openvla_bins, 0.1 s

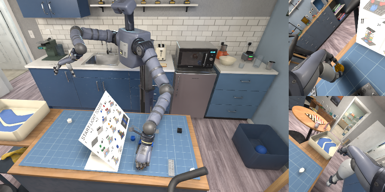R -547 -148 997, -21 81 54, -97 -11 -21, 96, tips 15 -12 123, 21 106 124, 4 106 125, -13 107 122, -28 104 102. L -19 385 807, 1 82 57, 33 -54 77, 14, tips 15 -27 124, 16 -66 125, 6 -44 65, -9 -40 58, -21 -40 52. Base. Camera 819, -1 -82 -57

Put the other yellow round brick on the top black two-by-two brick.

128 128 128 128 128 128 255 128 128 128 128 128 128 128 128 128 128 128 128 128 128 128 128 115 121 128 130 129 0 128 128 128 128 128 128 128 128 127 128 128 128 128 128 128 128 128 128
